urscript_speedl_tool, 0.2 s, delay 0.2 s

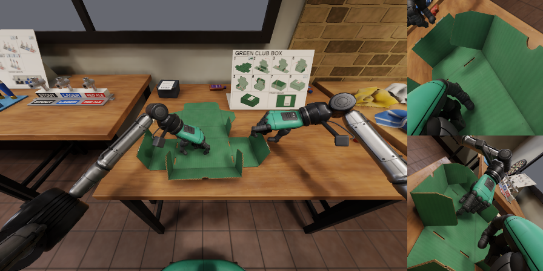R 205 352 340, -29 94 19, -95 -31 3, 26, tips 16 18 106, 16 75 108, 6 43 74, -10 40 66, -22 39 60. L -33 427 334, 1 100 2, -100 1 -4, 41, tips 13 -9 119, 15 -86 121, 6 -44 75, -10 -40 66, -22 -39 60. Base. Head 0 32. Camera 440, 0 70 71, 100 0 0

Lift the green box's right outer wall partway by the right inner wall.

speedl(in_tool([0.008, -0.006, 0.028, 0.00, 0.00, 0.00]), a=5) # right
rq_move(200) # right
set_thumb([0.000, 0.020, 0.000]) # right
set_index([0.000, -0.023, -0.002]) # right
set_middle([0.000, 0.000, 0.000]) # right
set_ring([0.000, 0.000, 0.000]) # right
set_little([0.000, 0.000, 0.000]) # right
speedl(in_tool([0.000, 0.000, 0.000, 0.00, 0.00, 0.00]), a=5) # left
rq_move(155) # left
set_thumb([0.000, 0.000, 0.000]) # left
set_index([-0.002, -0.006, 0.003]) # left
set_middle([0.000, 0.000, 0.000]) # left
set_ring([0.000, 0.000, 0.000]) # left
set_little([0.000, 0.000, 0.000]) # left
set_base([0.000, 0.000, 0.00])
set_head([0.00, 0.00])
